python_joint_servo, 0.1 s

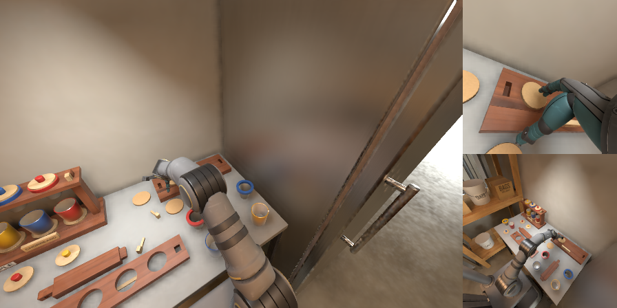R joints -5 46 3 78 -43 28 73, 655 40 79, 7 10 -99, 87 -50 1, 81, tips 13 -10 103, 20 87 105, 5 89 105. Torso joints 587. Base. Camera 12 112 711, 66 -42 -62, -54 -84 0
arm.servo_j([-0.091, 0.797, 0.052, 1.361, -0.749, 0.487, 1.266])
arm.gripper.move(0.081)
arm.move_thumb(0.013, -0.010, 0.103)
arm.move_index(0.020, 0.087, 0.105)
arm.move_middle(0.005, 0.089, 0.105)
torso.move(0.587)
base.move(0.000, 0.000, 0.000)

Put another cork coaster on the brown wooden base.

arm.servo_j([-0.301, 0.681, -0.131, 1.592, -0.812, 0.472, 1.646])
arm.move_index(0.020, 0.089, 0.104)
arm.move_middle(0.005, 0.090, 0.105)
